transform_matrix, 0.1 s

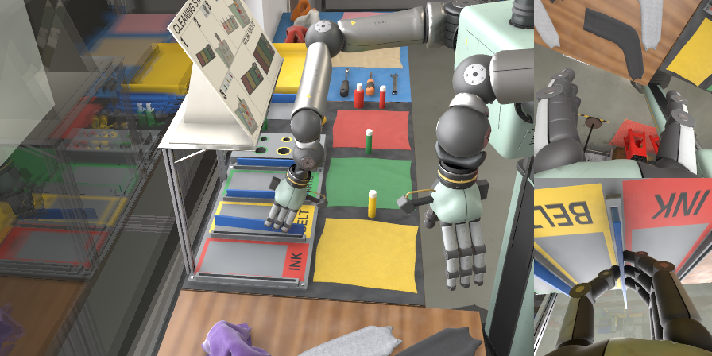R 601 -91 70, 37 -11 -92, 31 95 1, 0, tips 0 -11 144, 23 7 146, 0 7 147, -23 7 146. L 380 412 375, 0 0 -100, 0 -100 0, 126, tips 0 76 145, 23 -74 147, 0 -74 147, -23 -74 147. Base. Camera 765 1136 1097, -10 -81 -58, -98 17 -7
right matrix: -0.876 0.310 0.370 0.601 0.290 0.951 -0.109 -0.091 -0.385 0.012 -0.923 0.070; gripper: 0.000; thumb: 0.000 -0.011 0.144; index: 0.023 0.007 0.146; middle: 0.000 0.007 0.147; ring: -0.023 0.007 0.146
left matrix: 1.000 0.000 -0.002 0.380 0.000 -1.000 -0.002 0.412 -0.002 0.002 -1.000 0.375; gripper: 0.126; thumb: 0.000 0.076 0.145; index: 0.023 -0.074 0.147; middle: 0.000 -0.074 0.147; ring: -0.023 -0.074 0.147
base: 0.000 0.000 0.000

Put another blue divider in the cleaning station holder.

right matrix: -0.876 0.310 0.370 0.601 0.290 0.951 -0.109 -0.092 -0.386 0.012 -0.922 0.070; thumb: 0.000 0.014 0.130; index: 0.023 -0.006 0.140; middle: 0.000 -0.008 0.140; ring: -0.023 -0.007 0.140
left matrix: 1.000 0.000 -0.002 0.380 0.000 -1.000 0.000 0.412 -0.002 0.000 -1.000 0.375
base: 0.000 0.000 0.001
